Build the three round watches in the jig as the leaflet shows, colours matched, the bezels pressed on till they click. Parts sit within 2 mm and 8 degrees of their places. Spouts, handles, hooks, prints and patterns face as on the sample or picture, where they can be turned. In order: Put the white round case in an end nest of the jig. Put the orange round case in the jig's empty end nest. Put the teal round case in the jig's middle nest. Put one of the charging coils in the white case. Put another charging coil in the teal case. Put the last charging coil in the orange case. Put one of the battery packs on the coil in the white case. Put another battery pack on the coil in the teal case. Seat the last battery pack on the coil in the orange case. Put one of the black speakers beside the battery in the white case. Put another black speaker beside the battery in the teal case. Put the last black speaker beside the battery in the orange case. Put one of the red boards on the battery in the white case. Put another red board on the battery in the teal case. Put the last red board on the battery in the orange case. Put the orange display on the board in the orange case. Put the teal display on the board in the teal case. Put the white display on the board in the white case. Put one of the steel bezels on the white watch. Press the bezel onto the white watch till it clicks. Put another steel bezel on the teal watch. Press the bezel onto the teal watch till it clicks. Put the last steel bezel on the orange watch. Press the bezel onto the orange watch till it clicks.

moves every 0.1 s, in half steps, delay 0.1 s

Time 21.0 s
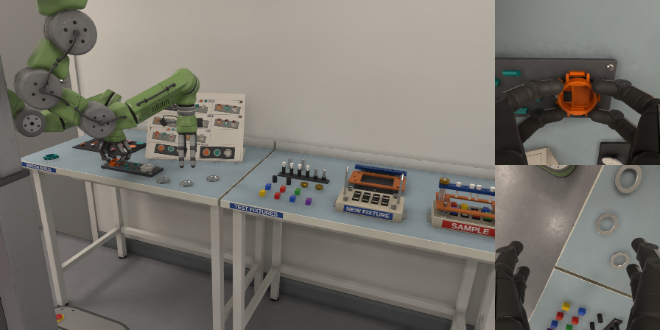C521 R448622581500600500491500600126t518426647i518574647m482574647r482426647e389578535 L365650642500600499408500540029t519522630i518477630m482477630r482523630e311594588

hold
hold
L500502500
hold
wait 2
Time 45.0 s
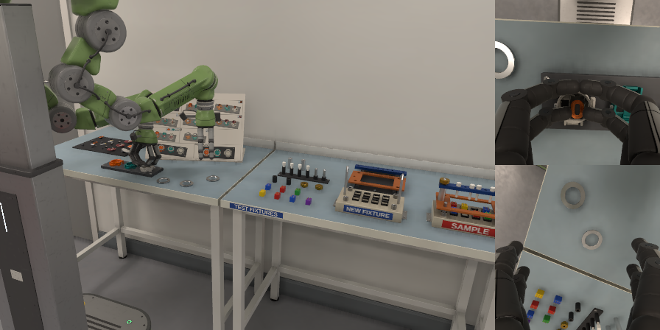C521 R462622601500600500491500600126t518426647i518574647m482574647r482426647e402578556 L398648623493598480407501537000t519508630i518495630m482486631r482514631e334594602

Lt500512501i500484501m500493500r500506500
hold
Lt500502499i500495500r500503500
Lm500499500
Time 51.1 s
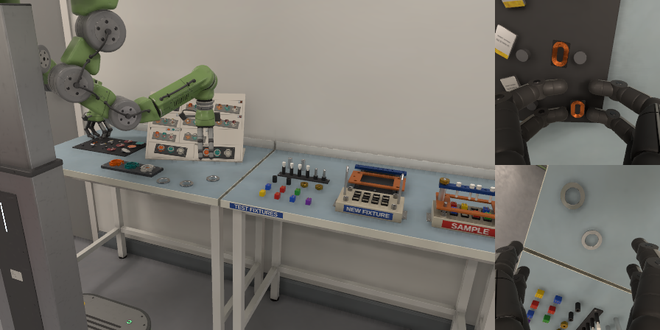C521 R461622601500600500491500600126t518426647i518574647m482574647r482426647e402578555 L318653729500600500407500537020t519518631i518482631m482482630r482518631e310569654

Lt500495500i500505500m500505500r500495500
Lt500497500i500505500m500505500r500495500
Lt500497500i500505500m500500501r500499500
Lt500497500i500505500m500499500
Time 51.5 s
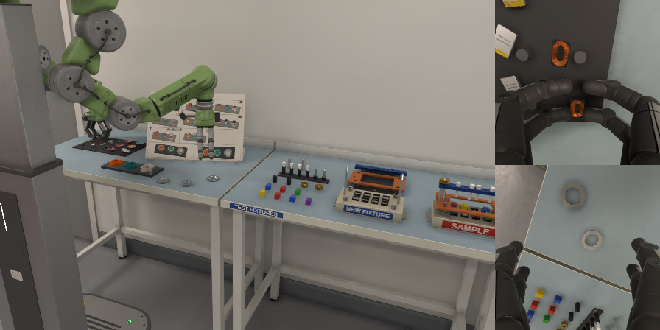C521 R462622601500600500491500600126t518426647i518574647m482574647r482426647e402578555 L318652729500600500407500537009t519512631i518488631m482486631r482514631e310569654

Lt500497500i500505500r500501500
Lt500496500i500505500
Lt500496500i500505500
Lt500496500
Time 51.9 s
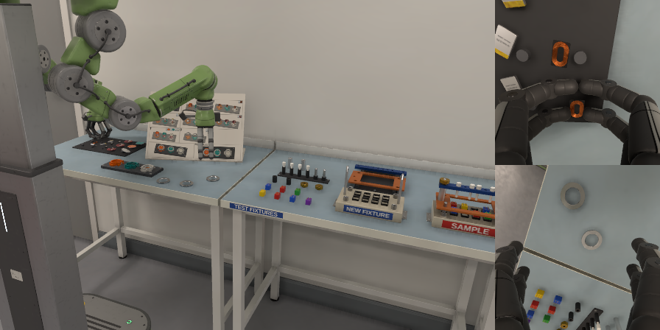C521 R462622601500600500491500600126t518426647i518574647m482574647r482426647e402578555 L318653729500600500407500537000t519508631i518493631m482485631r482515631e310569654

Lt500500499i500502499m500502499r500498499
Lt500500498i500503497m500503498r500496498
Lm500503499
Lt500498499i500503498m500504499r500496499
Li500503499
hold
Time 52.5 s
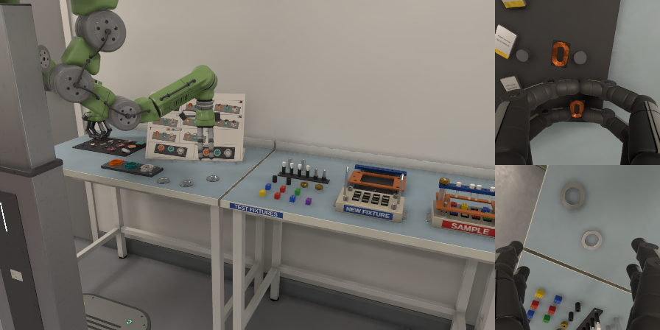C521 R462622601500600500491500600126t518426647i518574647m482574647r482426647e402578555 L318652729500600500407500537000t519508630i518495630m482486630r482513630e310569654

hold
L503472494
L505446488
L521440462
L538456432
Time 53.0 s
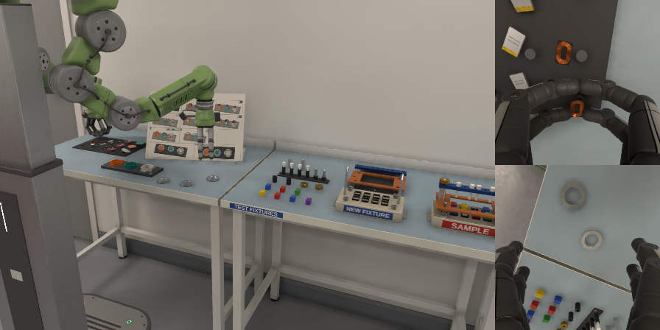C521 R462622601500600500491500600126t518426647i518574647m482574647r482426647e402578555 L319647728500600500407500537000t519508631i518495630m482486631r482513631e310572652

L552476412
L557490406500502500500
L560498403
L560500403
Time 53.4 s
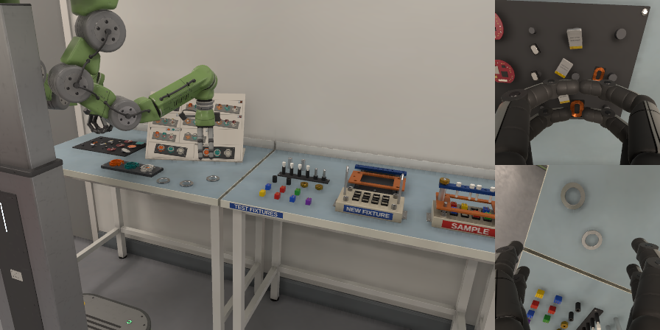C521 R462621601500600500491500600126t518426647i518574647m482574647r482426647e402578555 L328641712500600501407500538000t519508631i518495630m482486631r482513631e313584636

L559500404
L559502404
L558502401
L557500403
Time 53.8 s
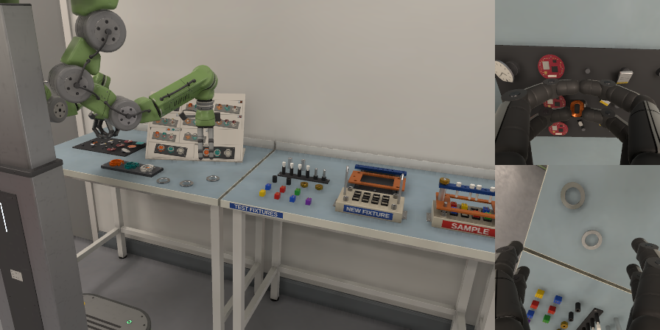C521 R462622601500600500491500600126t518426647i518574647m482574647r482426647e402578555 L343642690500600501408499538000t519508631i518495630m482486631r482513631e315593617

L556500404
L557500406
L559500404
L557500406
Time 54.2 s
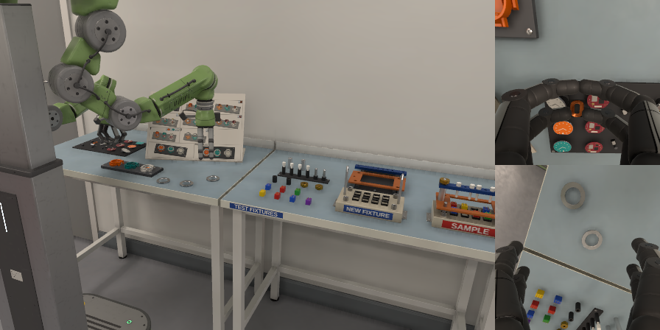C521 R462622601500600500491500600126t518426647i518574647m482574647r482426647e402578555 L353642673500600501408499538000t519508631i518495630m482486631r482513631e315596607

L556500404i500502498
L556500404499502499500
L559500404
L557502406t500499499
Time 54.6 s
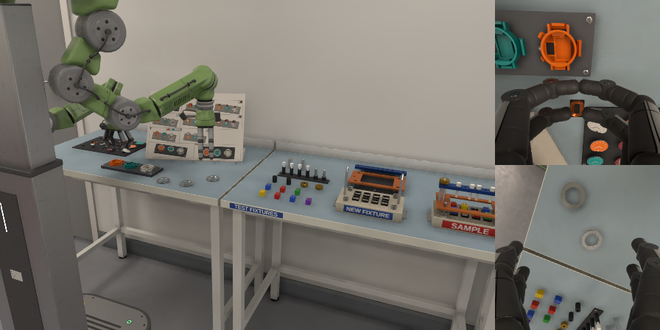C521 R462622601500600500491500600126t518426647i518574647m482574647r482426647e402578556 L366642653500600501408499538000t519508631i518495630m482486631r482513631e314597599

L556502407
L552506412
L534520439
L517532470
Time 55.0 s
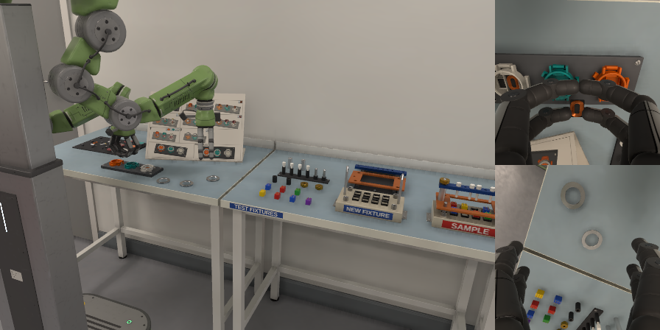C521 R462622601500600500491500600126t518426647i518574647m482574647r482426647e402578556 L378642635500600501408499539000t519508630i518495630m482486631r482513631e314598594

L505524491
hold
hold
L497500497
